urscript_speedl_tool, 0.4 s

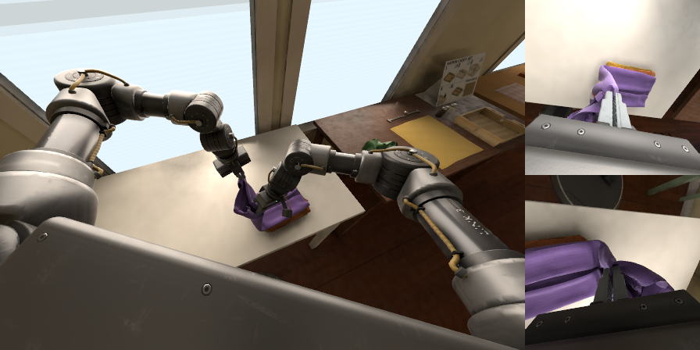R -7 623 275, -38 91 -15, -73 -39 -57, 5. L -79 541 381, 22 97 6, 85 -22 47, 3. Base. Head 14 54. Camera 788, 0 81 58, 100 0 0

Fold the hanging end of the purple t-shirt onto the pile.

speedl(in_tool([0.010, -0.072, -0.021, 0.00, 0.01, -0.01]), a=5) # right
rq_move(245) # right
speedl(in_tool([0.002, 0.102, 0.038, -0.01, 0.00, -0.01]), a=5) # left
rq_move(245) # left
set_base([0.000, 0.000, 0.000])
set_head([0.00, 0.00])
